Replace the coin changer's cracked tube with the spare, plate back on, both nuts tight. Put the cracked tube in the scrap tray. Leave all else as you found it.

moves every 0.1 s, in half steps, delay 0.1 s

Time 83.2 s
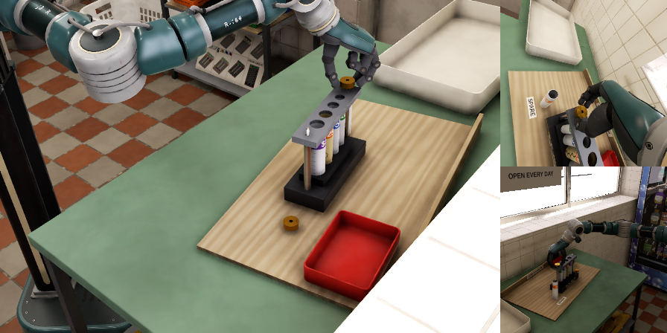C538 R537641498500600500600500508030t515524624i524569625m506570625r490543556l478541551e441604457

R498498503500616500500r500498504l500498504
R499498504498622499500m500501500r500498506l501498504
R499496502498622499500t500503500i500498500m500497500r500499506l501499505
R498498503497622501500t500504500i500497500m500496500
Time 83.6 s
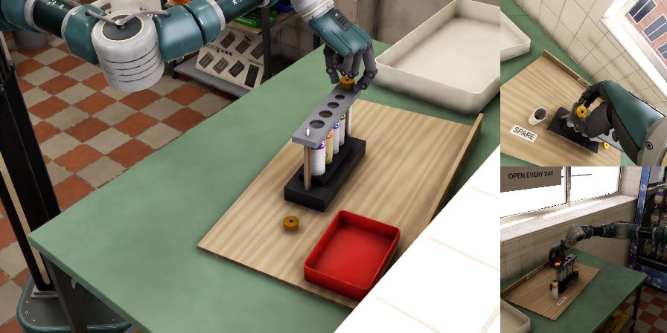C538 R538641498500600501581500441032t515523624i524570625m506570625r490540563l479539556e447604464

R496498502497616501500t500504500i500497500m500496500e560492606
R495498504497594501500t500504500i500497500m500496500
R494498501499562502500t501499500i500497500
R494500501501512503500i500497500m500501500
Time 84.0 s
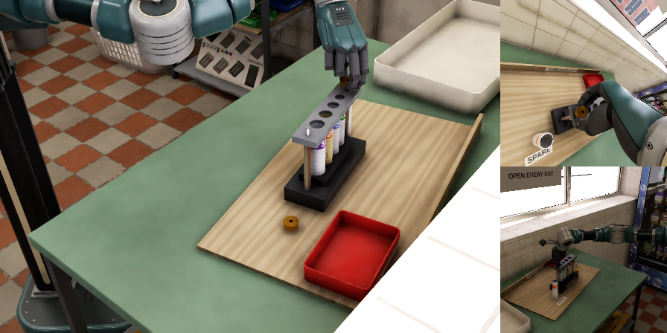C538 R538641498501600500523500403024t514527624i524566625m506566625r490540566l479539560e458603482

R496500502499464502500t501506499i499499500m500497499r500500499l500501499
R497500501500420500500t501513497i499497499m500494498r500500497l500500498e466504425
R497500501502394501500t501514496i499495498m500493497l501500497
R497500501502382501500t500511497i500496499m500495498r500500497l501500497
